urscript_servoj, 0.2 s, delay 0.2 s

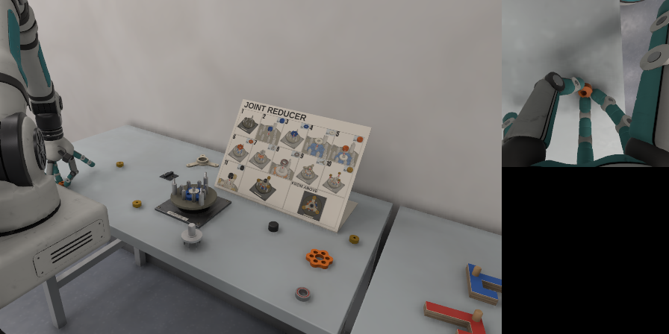R joints -51 39 107 0 34 -60, 381 403 14, 0 0 -100, -36 93 0, 17, tips 0 -16 146, 110 -36 131, 10 13 146, -10 13 146, -112 -36 130. Torso joints 664. Base. Camera -175 -571 565, 79 43 -43, 50 -86 5
servoj([-0.8940, 0.6846, 1.8629, 0.0065, 0.5884, -1.0497])
rq_move(228)
set_thumb([0.000, -0.016, 0.146])
set_index([0.110, -0.036, 0.131])
set_middle([0.010, 0.013, 0.146])
set_ring([-0.010, 0.013, 0.146])
set_little([-0.112, -0.036, 0.130])
set_torso([0.664])
set_base([0.000, 0.000, 0.0000])

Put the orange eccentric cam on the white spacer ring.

servoj([-0.8932, 0.6489, 1.8698, 0.0085, 0.6164, -1.0516])
rq_move(254)
set_thumb([0.000, 0.003, 0.133])
set_index([0.101, -0.033, 0.139])
set_middle([-0.001, -0.001, 0.135])
set_ring([0.000, 0.000, 0.135])
set_little([-0.102, -0.033, 0.138])
set_base([0.000, 0.000, 0.0001])
